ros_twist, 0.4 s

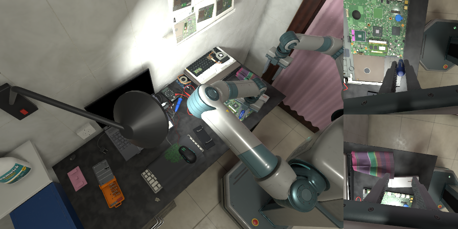R 497 -347 147, 0 0 -100, -100 1 0, 60. L 432 -32 115, -1 0 -100, -98 -21 1, 19. Base. Camera 252 577 1131, 39 -27 -88, -65 -76 -5

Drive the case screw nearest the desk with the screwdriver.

right_twist: {linear: {x: 0.000, y: 0.000, z: 0.000}, angular: {x: 0.00, y: 0.00, z: 0.00}}
right_gripper: {position: 0.060}
left_twist: {linear: {x: 0.001, y: 0.004, z: 0.000}, angular: {x: 0.00, y: 0.00, z: 2.13}}
left_gripper: {position: 0.000}
cmd_vel: {linear: {x: 0.000, y: 0.000}, angular: {z: 0.000}}
